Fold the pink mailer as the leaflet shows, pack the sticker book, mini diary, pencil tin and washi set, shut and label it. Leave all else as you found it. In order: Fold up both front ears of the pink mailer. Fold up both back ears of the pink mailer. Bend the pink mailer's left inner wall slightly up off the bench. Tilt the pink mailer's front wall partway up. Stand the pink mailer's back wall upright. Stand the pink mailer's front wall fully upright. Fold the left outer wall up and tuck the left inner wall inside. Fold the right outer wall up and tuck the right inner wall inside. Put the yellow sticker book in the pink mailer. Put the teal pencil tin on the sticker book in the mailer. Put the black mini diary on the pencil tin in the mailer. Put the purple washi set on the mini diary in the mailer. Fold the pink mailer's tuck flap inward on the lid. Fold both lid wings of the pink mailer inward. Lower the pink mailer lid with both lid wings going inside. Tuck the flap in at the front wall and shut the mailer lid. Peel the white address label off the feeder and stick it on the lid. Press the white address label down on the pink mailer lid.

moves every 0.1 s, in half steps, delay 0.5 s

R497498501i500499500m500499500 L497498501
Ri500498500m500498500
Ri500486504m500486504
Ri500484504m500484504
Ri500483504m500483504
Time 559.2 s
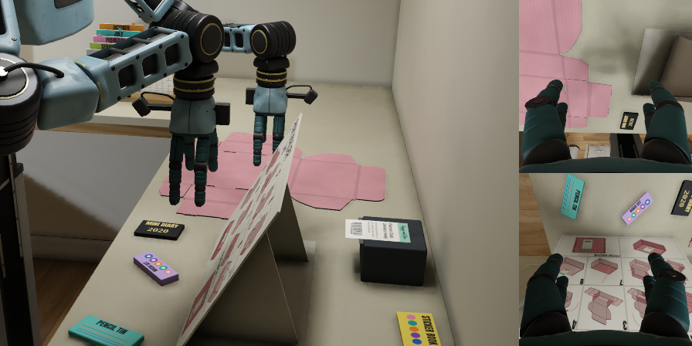C522 R478603501500600500509500600112t519434631i519566631m481566631r481434631e425557446 L508621586500600500491500400112t519566631i519434631m481434631r481566631e455572641

Ri500483503m500483503
Ri500483502m500483502
Ri500483501m500483501
Ri500483500m500483500
Ri500483499m500483499
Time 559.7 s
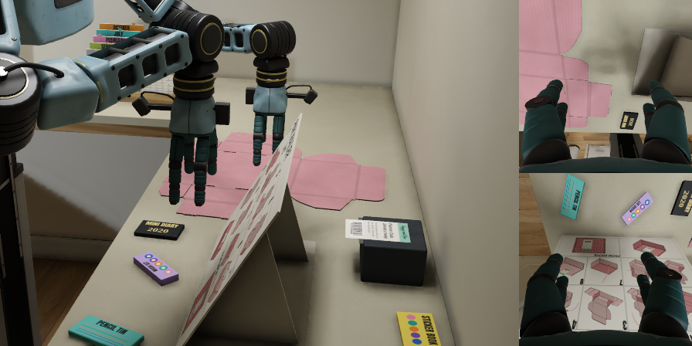C522 R477603501500600500509500600104t519434631i519554634m481554634r481434631e425557446 L508621586500600500491500400112t519566631i519434631m481434631r481566631e455572641

Ri500484498m500484498
Ri500484497m500484497
Ri500485497m500485497
Ri500488496m500488496
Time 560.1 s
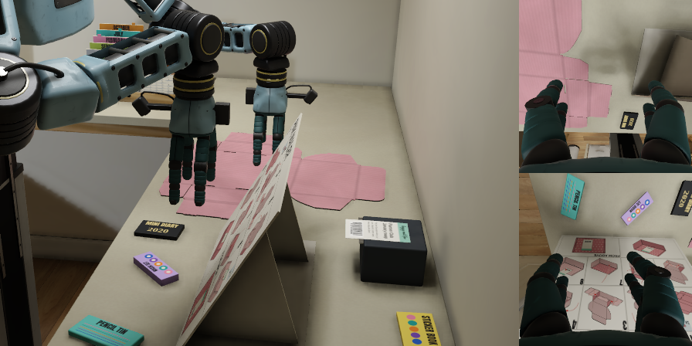C522 R477603501500600500509500600085t519434631i519536637m481536637r481434631e425557446 L508621586500600500491500400112t519566631i519434631m481434631r481566631e455572641

Ri500491497m500491497
Ri500494497m500494497
Ri500495497m500495497
hold
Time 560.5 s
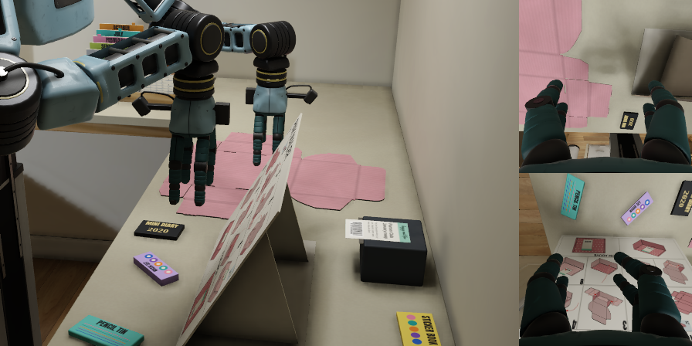C522 R477603501500600500509500600065t519434631i519515634m481515634r481434631e425557446 L508621586500600500491500400112t519566631i519434631m481434631r481566631e455572641

R497498503i500498498m500498498
hold
hold
R497500501
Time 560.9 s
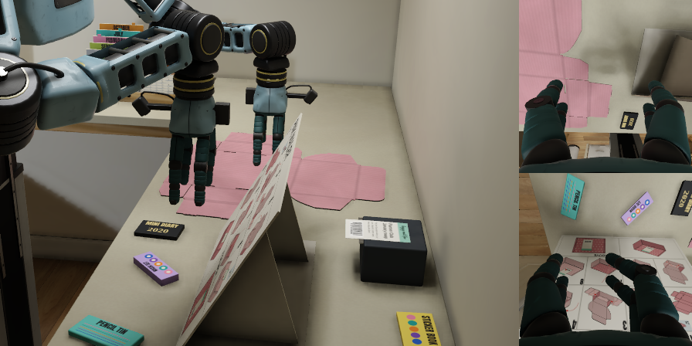C522 R477603501500600500509500600055t519434631i519506630m481506630r481434631e425557446 L508621586500600500491500400112t519566631i519434631m481434631r481566631e455572641

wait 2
R492498508499478502500 L496494518499522502500
R489496515501452503500 L495488537501548503500
R482492527502420505500 L493480560502580505500
R478490534501398507500 L490474577501604507500
R474490539500382509500 L487468588502620510500
R473490541502374510500 L487466595501628512500
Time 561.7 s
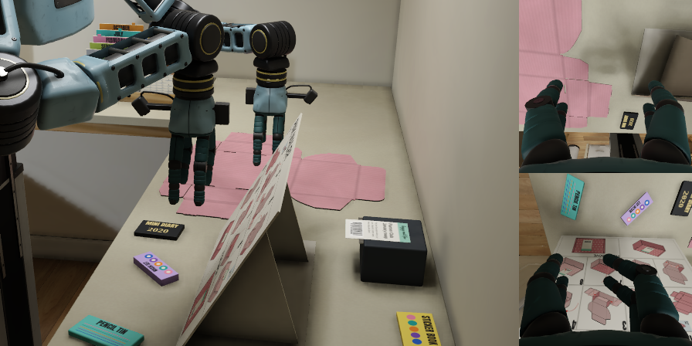C522 R477603502500600500509500600054t519434631i519504629m481504629r481434631e425557446 L508621586500600500491500400112t519566631i519434631m481434631r481566631e455572641

R471490542501370512500e544490515 L486466597503630512500
R472490540502368510500e548482515 L486466597503632512500
R471490542502368510500e553474513 L486466597501634512500
R472490540502368510500e554474517 L486466597501634512500
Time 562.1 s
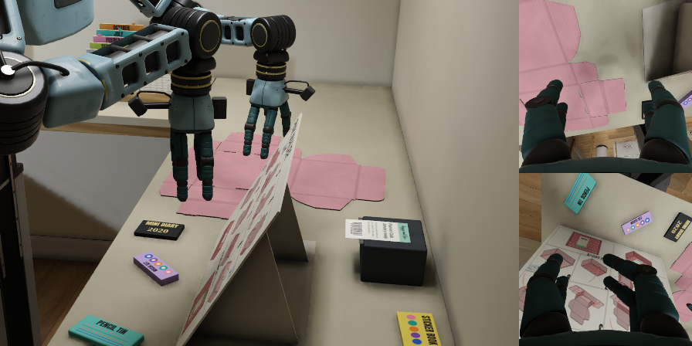C522 R475602505497600500473499596054t519434631i519504629m481504629r481434631e428557447 L507619593498600501456500410112t519566631i519434631m481434631r481566631e456568648

R471490542501370512500e557470519 L486466597503634512500
R472490540501370512500e558470523 L486466597504632511500
R472490540501370512500e560464526 L486466597504632511500
R470490539502370510500e557464529 L484466596503634512500
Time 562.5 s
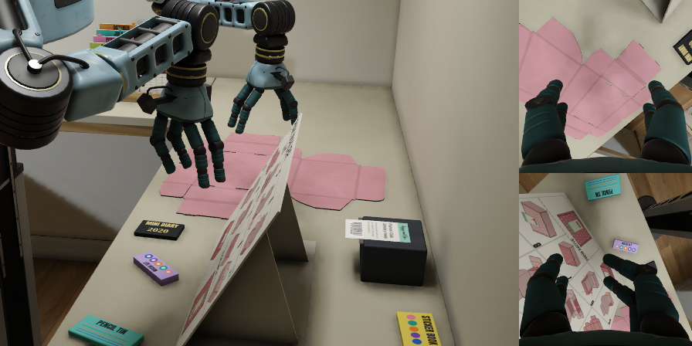C522 R471600512493600497417495555054t519434631i519504629m481504629r481434631e434555449 L506613609495600506407497462112t519566631i519434631m481434631r481566631e454559660

R470490539502372510500 L484464596503634512500
R471492535502378510500e547472532 L484464596501634512500
R476494531502396510500e543468527 L485466594502630510500
R481494524501418507500 L486468588502624510500
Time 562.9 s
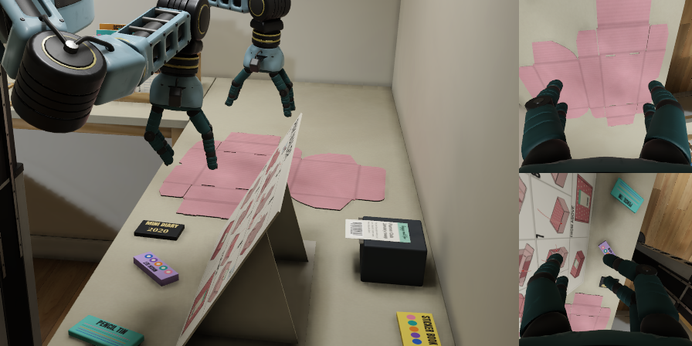C522 R466599519491599491404489475054t519434631i519504629m481504629r481434631e445550453 L503607627496599512411491544112t519566631i519434631m481434631r481566631e449546673

R487496514502448505500 L487472575503606508500
L490476559504584506500
L493484536503552503500
hold
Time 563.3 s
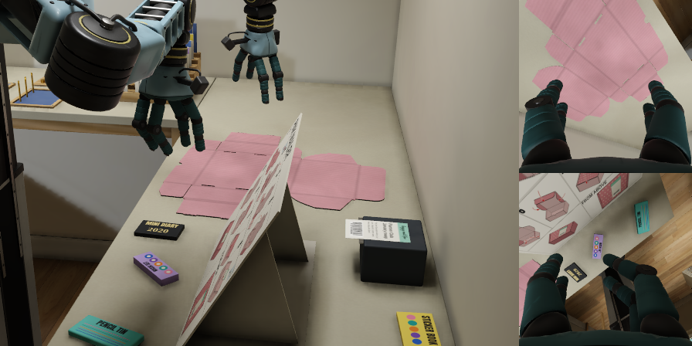C522 R462597526494599486444485419054t519434631i519504629m481504629r481434631e454545458 L502602643500599515465486593112t519566631i519434631m481434631r481566631e440535681

L498496505502510501500
R499500497500500500500
hold
R496498498
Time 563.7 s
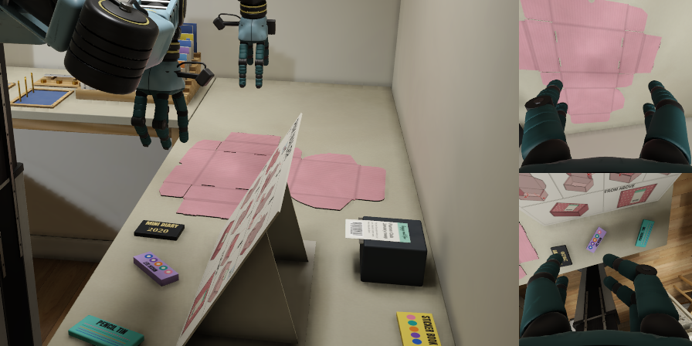C522 R460597528495599485470484406054t519434631i519504629m481504629r481434631e456543460 L500598655504599515522485596112t519566631i519434631m481434631r481566631e433526685

L497498497 B499503501
B497511503
B494522506
B491533509
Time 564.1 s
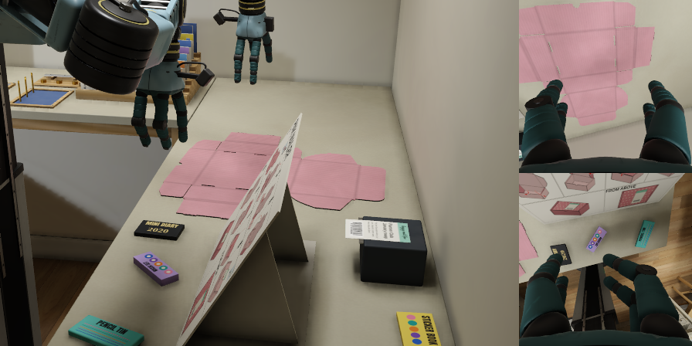C522 R460597528495599485471484406054t519434631i519504629m481504629r481434631e456543460 L500597656505599515529484594112t519566631i519434631m481434631r481566631e432525685

B488542512
B486550513
B485554515
B484555515
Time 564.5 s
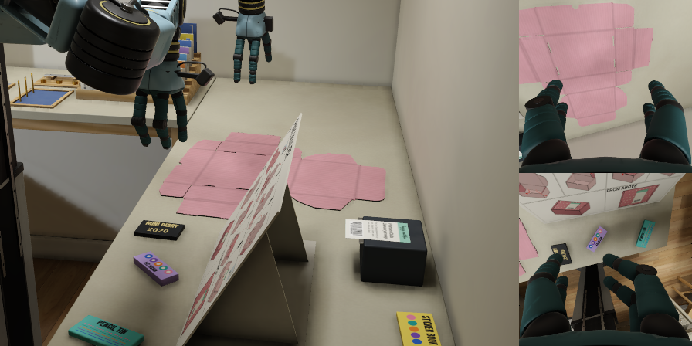C522 R460597530495599486471485405054t519434631i519504629m481504629r481434631e456543465 L499597658505599516529484594112t519566631i519434631m481434631r481566631e430525690

B484554515
B486550514
B488544512
B490536510
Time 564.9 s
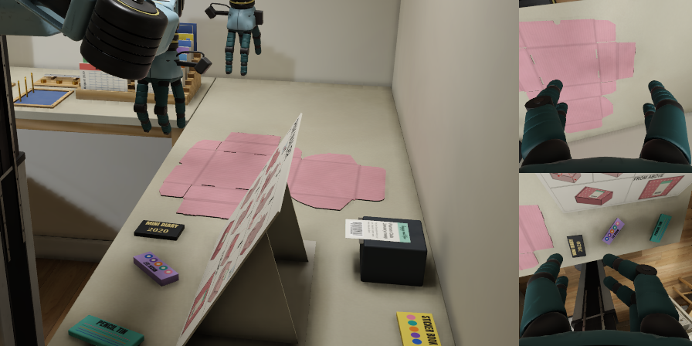C522 R457597553496599485475484404054t519434631i519504629m481504629r481434631e456543489 L491597683504599515525484595112t519566631i519434631m481434631r481566631e421525712

B493526507
B496515504
hold
hold
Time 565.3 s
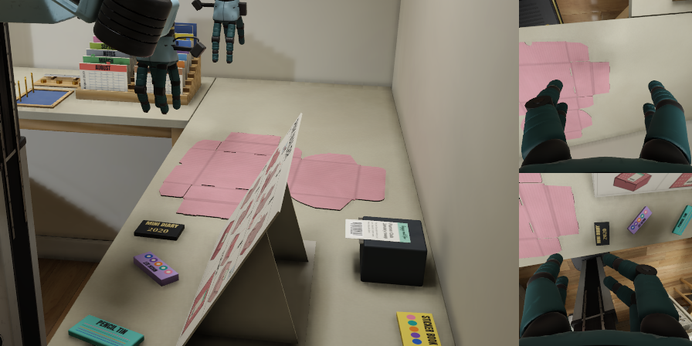C522 R453597580497599484479484404054t519434631i519504629m481504629r481434631e454543514 L481597711504599515521484597112t519566631i519434631m481434631r481566631e411525736

hold
hold
hold
hold
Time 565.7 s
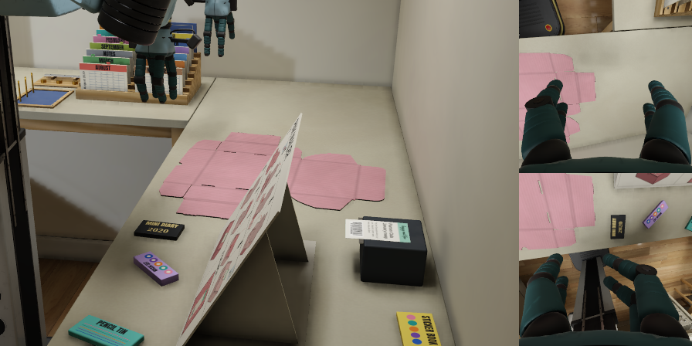C522 R450597591497599484481484403054t519434631i519504629m481504629r481434631e453542522 L477597723503599515519484597112t519566631i519434631m481434631r481566631e407525744

R498504499 L498504499
R498516495e498516499 L498514495e503520499
R499532493e500532500 L499528493e503534499
R497546497e502548501 L497544497e500550500
